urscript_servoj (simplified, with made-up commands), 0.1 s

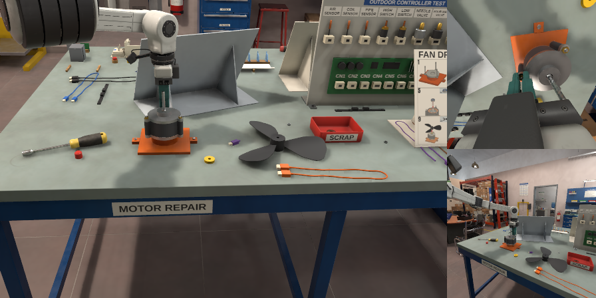R joints -40 77 98 76 -80 -79 36, 864 -16 987, -1 0 -100, -96 -27 1, 9. Torso joints 566. Base. Camera -211 -298 1479, 86 8 -51, 11 -99 4
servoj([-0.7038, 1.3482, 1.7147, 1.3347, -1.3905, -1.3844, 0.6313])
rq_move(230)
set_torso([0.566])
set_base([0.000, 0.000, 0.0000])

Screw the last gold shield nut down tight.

servoj([-0.6983, 1.3692, 1.7400, 1.3328, -1.4157, -1.3624, 0.9844])
rq_move(189)
set_torso([0.565])
